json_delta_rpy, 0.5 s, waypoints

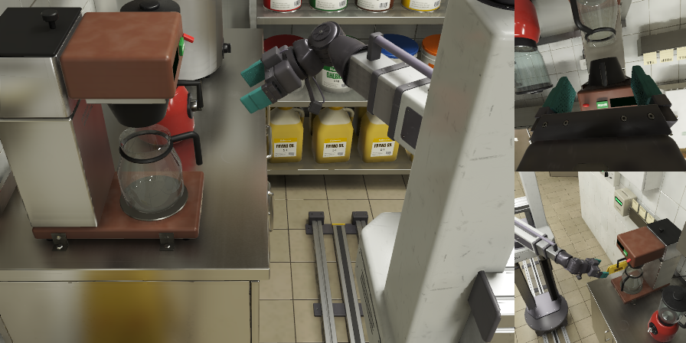R 501 382 339, 1 84 -55, -100 1 0, 91. Camera -486 386 930, 77 -1 -63, -2 -100 0

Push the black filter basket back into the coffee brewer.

{"arm": {"position": {"x": -0.3, "y": -4.1, "z": -0.3}, "rotation": {"roll": -0.1, "pitch": 0.0, "yaw": 0.0}, "grip": 1.00}}
